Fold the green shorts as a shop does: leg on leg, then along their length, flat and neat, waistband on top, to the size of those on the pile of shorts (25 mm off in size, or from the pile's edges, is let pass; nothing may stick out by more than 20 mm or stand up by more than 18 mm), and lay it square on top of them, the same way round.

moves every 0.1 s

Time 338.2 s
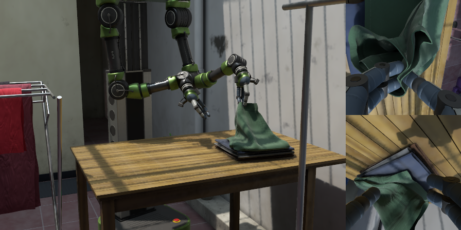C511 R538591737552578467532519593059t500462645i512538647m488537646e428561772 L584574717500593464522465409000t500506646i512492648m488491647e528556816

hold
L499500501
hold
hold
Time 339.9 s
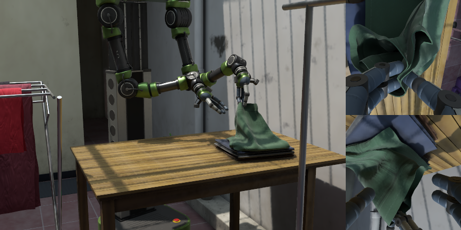C511 R561585734571562467538506592072t500455645i512544647m488544646e441559771 L584574718500593464522465409000t500506646i512492648m488491647e527556817

R531499491502502490500
R529500491501502491500
R526499490501501492500
R524499490501501493500
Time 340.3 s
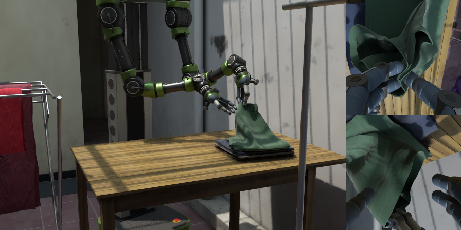C511 R571584731576555466540500592072t500455645i512544647m488544646e449557771 L584574718500593464522465409000t500506646i512492648m488491647e527556817

R520499491501501494500
R517499493500501495500
R511500494500501496500
R507499496
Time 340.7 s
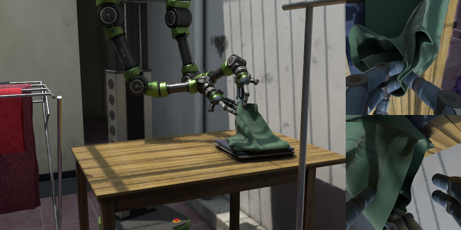C511 R577584728579551466541498591072t500455645i512544647m488544646e454555770 L584574718500593464522465409000t500506646i512492648m488491647e527556817

R503499498
hold
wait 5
R498499500500501499500t500493500i500507500m500507500
R498499499t500490500i500510500m500510500
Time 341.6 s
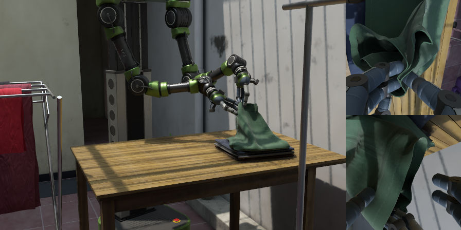C511 R578584727579550465542497591075t500453645i512546647m488545646e455555769 L584574718500593464522465409000t500506646i512492648m488491647e527556817

R497500498501503498500
R496500497501504498500m500505500
R496501496502505497500
R496501495502505496500
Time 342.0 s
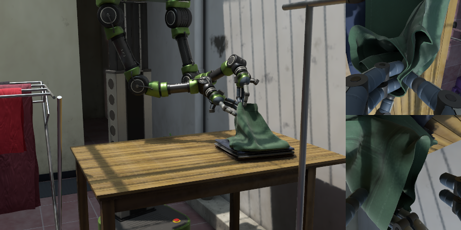C511 R577585726579549463545495589091t500445645i512554647m488554646e455555769 L584574718500593464522465409000t500506646i512492648m488491647e527556817

R496502494502505496500
R496503493501505496500
R497505492501505497500
R499505491501504497500
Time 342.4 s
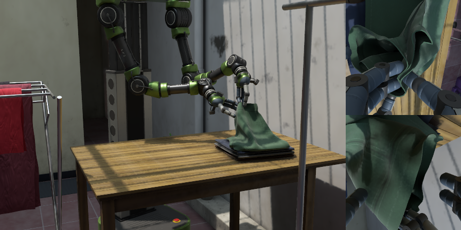C511 R576586724579546459550492586092t500445645i512554647m488554646e455555769 L584574718500593464522465409000t500506646i512492648m488491647e527556817

R500507490501503497500
R500508490501503498500
R501509489501503498500
R501509489
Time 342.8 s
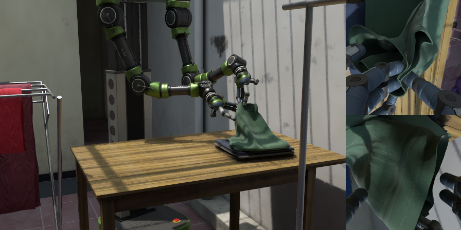C511 R577588721578545457553489584092t500445645i512554647m488554646e457554768 L584574718500593464522465409000t500506646i512492648m488491647e527556817

R501509489
R501508491
R501505493500501499500
R500503496
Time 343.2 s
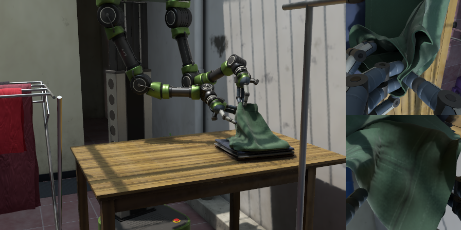C511 R578592717578544456554488584092t500445645i512554647m488554646e458554767 L584574718500593464522465409000t500506646i512492648m488491647e527556817

hold
R499501499500500500500
hold
R499499500
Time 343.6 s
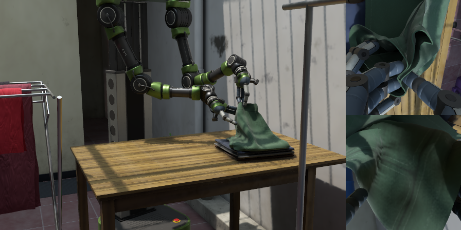C511 R578592716578544455554488583092t500445645i512554647m488554646e459553767 L584574718500593464522465409000t500506646i512492648m488491647e527556817

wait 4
R498499501
hold
hold
hold
R499499501t500505500i500496500m500496500
R499499502t500506500i500495500m500495500
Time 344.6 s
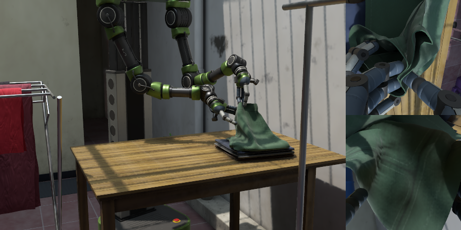C511 R578592716578544455554488583090t500446645i512553647m488553646e458553767 L584574718500593464522465409000t500506646i512492648m488491647e527556817

R499498503t500506500i500495500m500495500
R499498503t500506500i500495500m500495500
R499498503t500506500i500495500m500495500
R499499503t500506500i500495500m500495500
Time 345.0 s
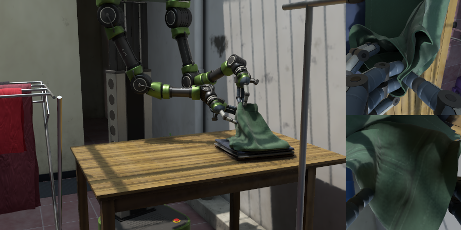C511 R578592717578544455554488583076t500454645i512547647m488547646e458553767 L584574718500593464522465409000t500506646i512492648m488491647e527556817

R499499503t500505500i500495500m500495500
R499498503t500505500i500495500m500495500
R499498503t500505500i500495500m500495500
R499498503t500505500i500495500m500495500
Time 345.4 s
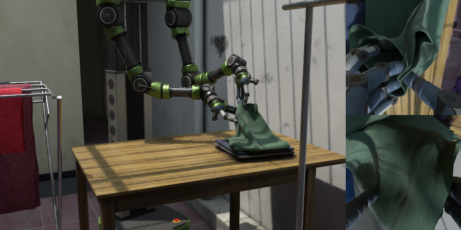C511 R578592718578544455554488583064t500460645i512541646m488541646e458554768 L584574718500593464522465409000t500506646i512492648m488491647e527556817

R498499503t500505500i500495500m500495500
R498499503t500505500i500495500m500495500
R499499503t500505500i500495500m500495500
R499498503t500505500i500495500m500495500
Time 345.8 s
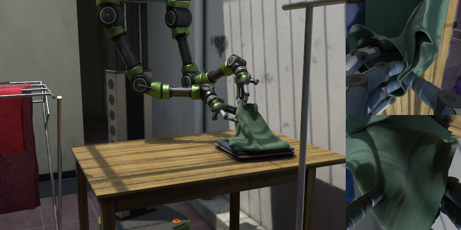C511 R578592719578544456554488583053t500466645i512535647m488536646e458554768 L584574718500593464522465409000t500506646i512492648m488491647e527556817

R499498503t500505500i500495500m500495500
R499498503t500505500i500495500m500495500
R499499503t500505500i500495500m500495500
R499498503t500505500i500495500m500495500
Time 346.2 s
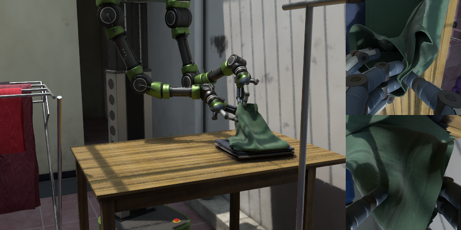C511 R578591720578544455554488583042t500471645i512531647m488531647e458554768 L584574718500593464522465409000t500506646i512492648m488491647e527556817

R499498503t500505500i500495500m500495500
R499498503t500505500i500495500m500495500
R499499504t500505500i500495500m500495500
R499499504t500505500i500495500m500495500
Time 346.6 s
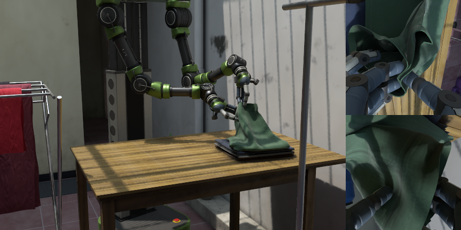C511 R578591721578544455554488583029t500478645i512524647m488524647e458554769 L584574718500593464522465409000t500506646i512492648m488491647e527556817

Rt500505500i500495500m500495500
R499498503t500505500i500495500m500495500
R499498503t500505500i500495500m500495500
R499498503t500505500i500495500m500495500
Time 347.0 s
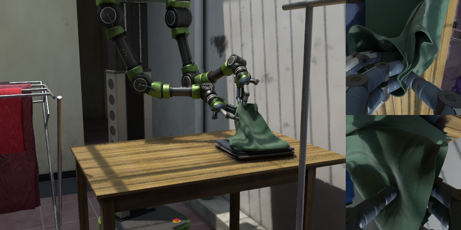C511 R578591722578544455554488583017t500484645i512518647m488518647e458554769 L584574718500593464522465409000t500506646i512492648m488491647e527556817

R499498503t500505500i500495500m500495500
R499498503t500505500i500495500m500495500
Rt500505500i500495500m500495500
Rt500505500i500495500m500495500
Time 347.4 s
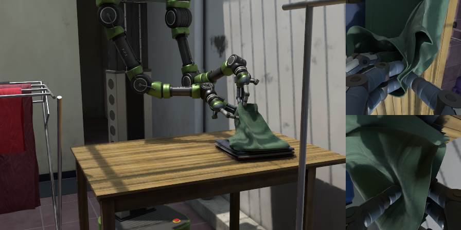C511 R578591723578544456554488583008t500489646i512513647m488513647e458554769 L584574718500593464522465409000t500506646i512492647m488491647e527556817

Rt500505500i500495500m500495500
Rt500506500i500494500m500495500
Rt500507499i500494499m500494499
Rt500503499i500493499m500493499
Ri500492499m500493499
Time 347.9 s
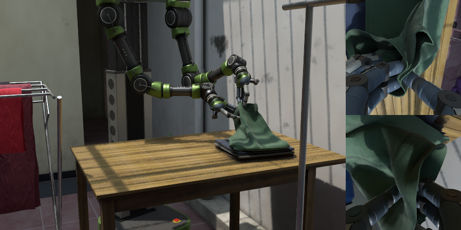C511 R578591723578544455554488583001t500492647i512510648m488509648e458554769 L584574718500593464522465409000t500506646i512492647m488491647e527556817

Ri500492499m500492499
Rt500505498i500494498m500494499
Rt500513495i500492496m500492496
Rt500519492i500487494m500488494
Rt500523489i500484492m500485492
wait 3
R498499500
R497499500
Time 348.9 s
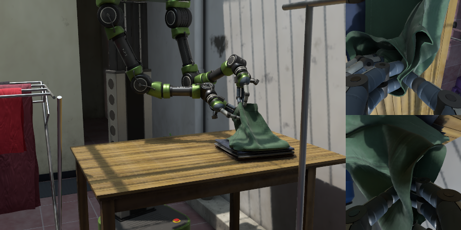C511 R578591723578544455554488583000t500491647i512507648m488507648e458554769 L584574718500593464522465409000t500506646i512492647m488491647e527556817

R496499499499499501500
R495499499498499502500
R494499498497498503500
R492499498497498503500
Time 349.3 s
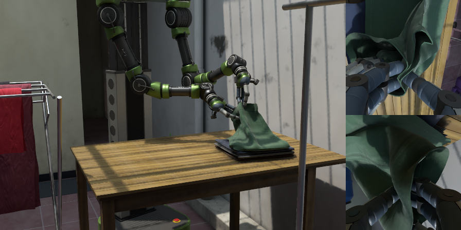C511 R577591722578545456553491584000t500491647i512507648m488507648e457554769 L584574718500593464522465409000t500506646i512492648m488491647e527556817

R491499497496498504500
R490499496496498505500
R490499495495497506500
R489499495495496507500
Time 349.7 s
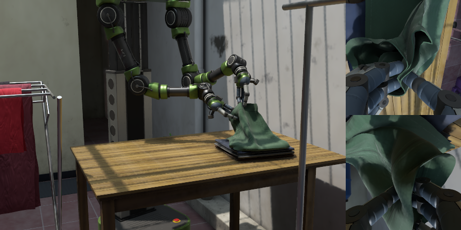C511 R574591721576547456551499586000t500491647i512507648m488506648e455555769 L584574718500593464522465409000t500506646i512492648m488491647e527556817

R489498495494495508500
R489498495494495509500
R489498494493495510500
R489498494493494511500
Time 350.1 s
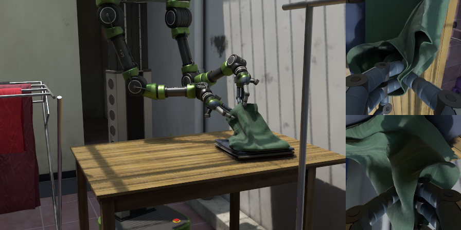C511 R571590719574552457546509588000t500491647i512507648m488506648e452556769 L584574718500593464522465409000t500506646i512492648m488491647e527556817

R489498493493494511500
R489498493493493512500
R489497493493493513500
R490495494493492514500
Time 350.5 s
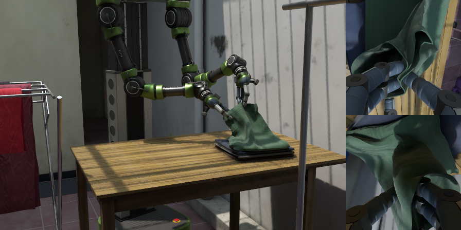C511 R567590717568560458535524591000t500491647i512507648m488506648e449557768 L584574718500593464522465409000t500506646i512492648m488491647e527556817

R491493493494491515500
R491491493494491516500
R491489493495490517500
R492487493496490517500
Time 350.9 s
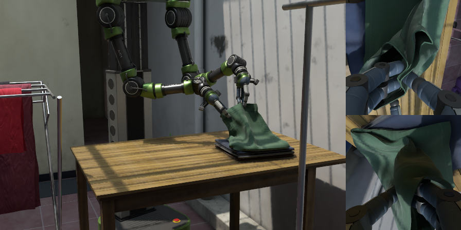C511 R564587714560570461519535592000t500492647i512507648m488506648e449557767 L583574718500593464522465409000t500506646i512492648m488491647e527556817

R493487493497490517500
R494486493497490517500
R495486494497490516500
R495486494498491516500
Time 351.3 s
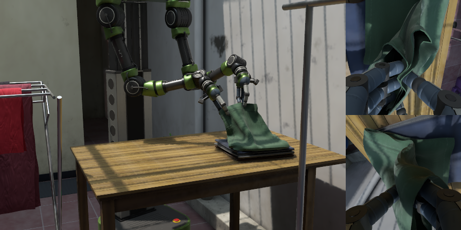C511 R563584712551578465503539592000t500492647i512507648m488506648e450556766 L584574718500593464522465409000t500506646i512492648m488491647e527556817

R495487494499492515500
R496488495499493514500
R497489496500494511500
R497491497500495509500
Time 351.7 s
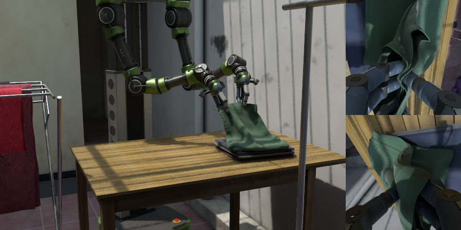C511 R561580710539586469487539591000t500492647i512507648m488506648e454555764 L583574718500593464522465409000t500506646i512492648m488491647e527556817

R497493497500496507500
R497495498
hold
R498499500500500501500
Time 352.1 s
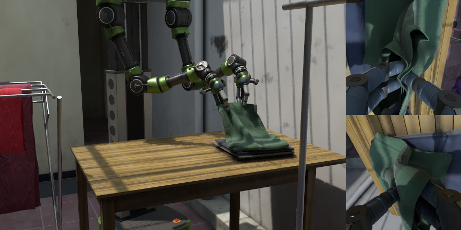C511 R561578710536588470482538591000t500492647i512507648m488507648e456554763 L583574718500593464522465409000t500506646i512492648m488491647e527556817

hold
hold
hold
R498500501 L500500501
R498500502499500499500 L500501502
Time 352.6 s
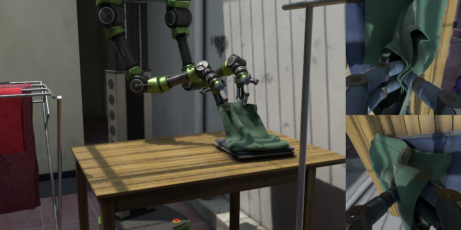C511 R561578710535589470482538591000t500492647i512507648m488507648e456554763 L583574718500593464522465409000t500506646i512492648m488491647e527556817

R499502503498500499500 L500502504499500499500
R499503504 L500504505498500499500
R500505505497500499500 L501505507497500499500
R500506506497500499500 L502506508496500500500
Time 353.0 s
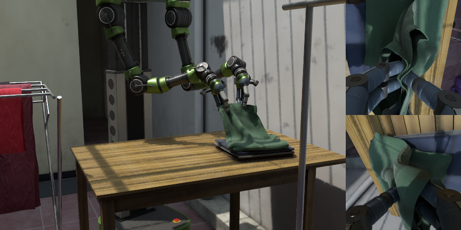C511 R562580711536588468482540590000t500492647i512507648m488507648e456554764 L584576719500592462522462410000t500506646i512492648m488491647e526557819

R501508507496500499500 L502508509495500500500
R501510508495500499500 L502509510495501499500
R501511509495500499500 L502511511494500499500
R501511509494499499500 L503511512494500499500
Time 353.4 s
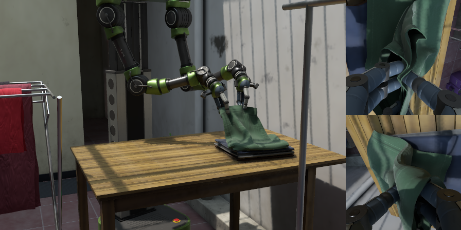C511 R563582713536586464482545588000t500492647i512507648m488507648e455555765 L585578722500590457521458412000t500506646i512492648m488491647e524558823

R502512509494499499500 L502513512494500499500
R502513510494499498500 L503514512494500498500
R501514510494500498500 L502515513493500498500
R501514510493500498500 L501515513493500499500
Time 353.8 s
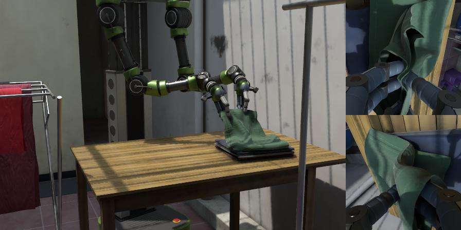C511 R564587716538582458482551584000t500492647i512507648m488507648e454555767 L586584726501586449521450416000t500506646i512492647m488491647e521559828

R500515510493500499500 L500516513493500499500
R499515509493499499500 L500516512493500499500
R498515509493499499500 L500517511492500498500
R498515508493499499500 L499516510492500498500
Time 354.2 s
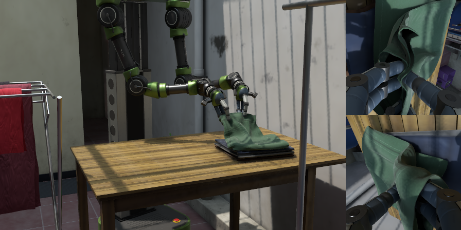C511 R564592719539578451482558579000t500492647i512507648m488507648e453556769 L586589729502582442520443420000t500506646i512492647m488491647e517560832

R497514508493500499500 L497517510493500499500
R497514508493499499500 L497516510493500499500
R496514508493499499500 L497516509493500499500
R496514507494499499500 L497516509493499498500
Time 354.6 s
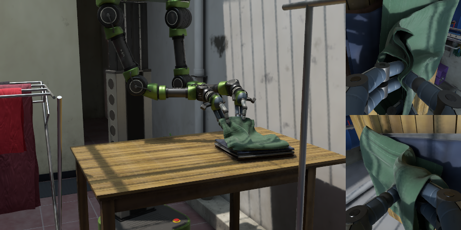C511 R564597721539574445481565574000t500492647i512507648m488507648e453556770 L585595732502576436519436425000t500506646i512492647m488491647e514561836

R497513507494500499500 L497515508494499498500
R497513506494500499500 L497515508494499499500
R497511505495500499500 L498513506495499499500
R497511504495500499500 L498512506495499499500
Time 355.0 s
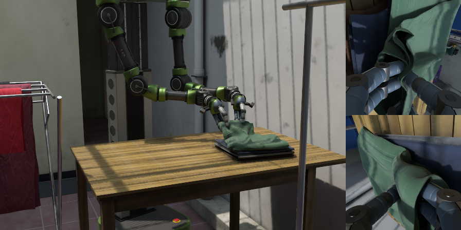C511 R563601723540570441481569570000t500492647i512507648m488507648e453556771 L585600734504572431519431430000t500506646i512492647m488491647e511561838

R497509504496499499500 L498511505496499499500
R497509504496499499500 L498510505496499499500
R497507503497500499500 L498508504496500499500
R497506503497500499500 L498506503
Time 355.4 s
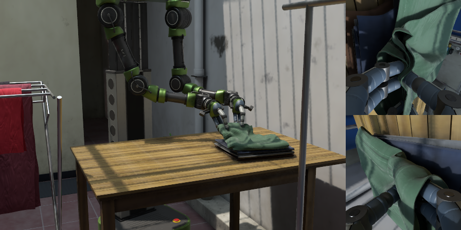C511 R563604724540567438481573566000t500492647i512507648m488507648e454555772 L584603736505569427519428433000t500506646i512492647m488491647e510561839

R498504502 L499504502498500499500
L499503502
R498501501
hold
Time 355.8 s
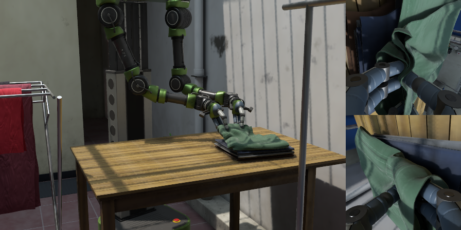C511 R563605725540566437482573565000t500492647i512507648m488507648e454555772 L584604736505568427519427434000t500506646i512492647m488491647e510561839

hold
R498500500
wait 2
R498500501499500500500 L499499501
R497500502 L499500501499500500500
R497501503 L498501503
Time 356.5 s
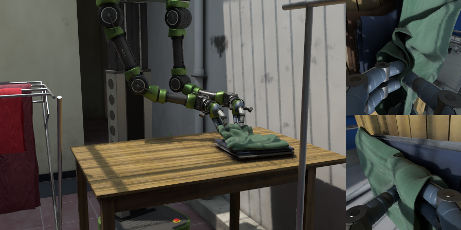C511 R563605725540566436481574565000t500492647i512507648m488507648e455555772 L584605736505568427519427434000t500506646i512492647m488491647e510561839

R496502505499500499500 L497502504
R496503506 L497502505499499499500
R495504507498500499500 L496503506498499499500
R494504507 L496504506
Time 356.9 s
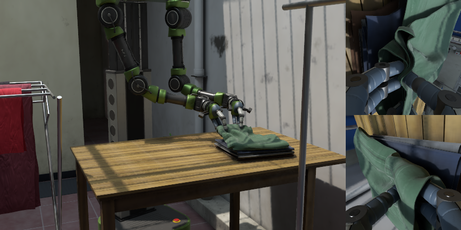C511 R562606727540565435482575564000t500492647i512507648m488507648e454555772 L583606738506566425519426436000t500506646i512492647m488491647e509561840

R494505507498500500500 L495505506498500500500
R494505505 L495506504
R494506504499500500500 L495506503499500500500
R494505503499500500500 L495506502
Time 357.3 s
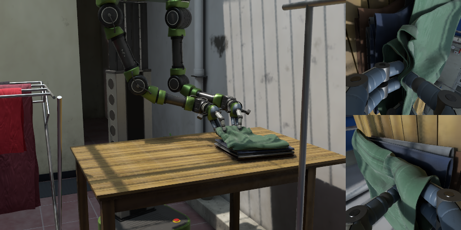C511 R560608728540564434482576563000t500492647i512507648m488507648e454555773 L582608739506565424519425437000t500506646i512492647m488491647e507561841

R494505502 L494506501499500499500
R494504501 L494506501
R494504501499500500500 L494505500
R494504500 L495505500499500500500
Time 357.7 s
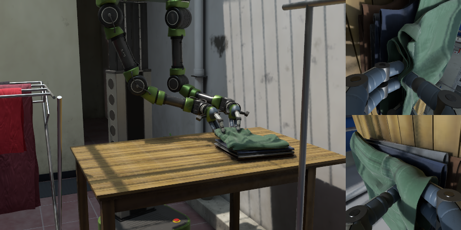C511 R559610729540563434481576562000t500492647i512507648m488507648e453556773 L580610739506564424519424438000t500506646i512492647m488491647e507561841

R495503500 L496504500
R495502500 L497503500
R496501500 L497501500
hold
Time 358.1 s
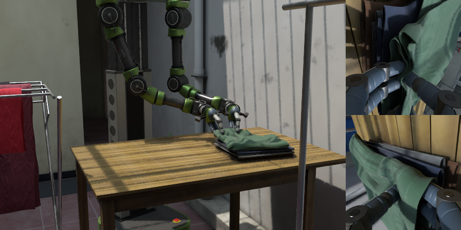C511 R558611729540563434481577561000t500492647i512507648m488507648e453556773 L579611739506564423519424438000t500506646i512492647m488491647e507561841

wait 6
Rt500519490i500485493m500486493
R499498500t500510494i500493495m500494496
R499497500t500495498i500507498m500507499
Rt500486499i500514499m500514499
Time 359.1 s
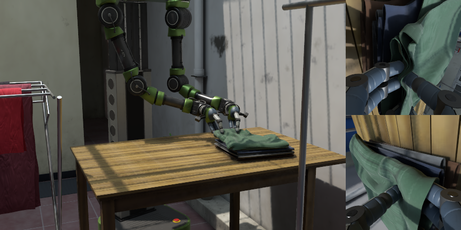C511 R558611729540563433481577561004t500490645i512510646m488511647e452556773 L579611739506564423519424438000t500506646i512492647m488491647e506561841

R498497501t500485500i500514500m500514500
R499497501i500510500m500510500
R499496501t500496500i500504500m500504500
Ri500501500
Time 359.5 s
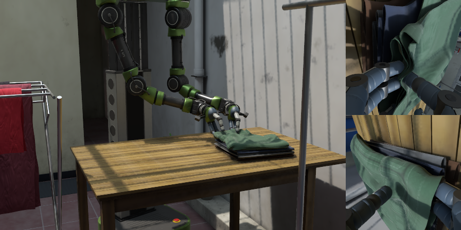C511 R558610729540563434481577562028t500477646i512521647m488522647e452556773 L579611739506564423519424438000t500506646i512492647m488491647e507561841

R499497501t500501500m500499500
R499497501
R498498501
R498498502
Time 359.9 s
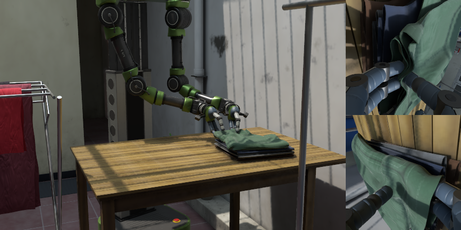C511 R558609729540563434481577562027t500478646i512522647m488521647e452556773 L579611739506564423519424438000t500506646i512492647m488491647e507561841

R497499504
R497499507
R496500509
R495499510
